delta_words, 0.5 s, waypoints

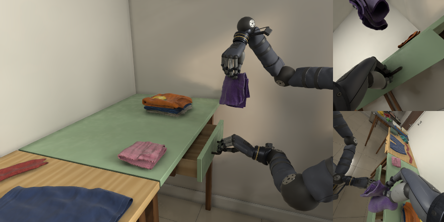R 279 181 991, 0 100 0, -67 0 -74, 3, tips 15 35 125, 21 53 126, 9 54 127, -13 48 122, -27 49 109. L 216 486 938, -80 48 36, 43 88 -20, 0, tips 15 -44 123, 21 -51 125, 4 -47 123, -12 -48 122, -28 -57 109. Base. Camera 1201, -1 31 95, 100 4 0

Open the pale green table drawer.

R right 1 up 1 near 1 tipaway 0 close 3t506544476i498474487m496485492r500499500l500500500 L right 40 up 3 near 17 tipaway 1t505464478i498521489m501507496r501506496l501506499 B500500500
